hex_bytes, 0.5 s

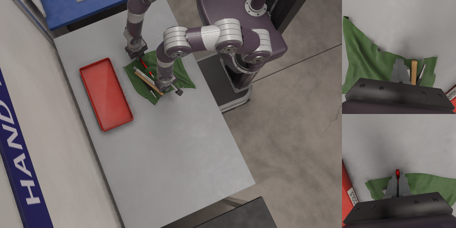R -177 1444 615, 0 100 -1, 82 0 57, 8. L -40 1449 454, 0 100 0, -82 0 -57, 0. Base. Camera 1462, -1 98 22, 100 1 0

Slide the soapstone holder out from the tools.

8647FF7FB800800800FFF800800800800800800FFF800800800
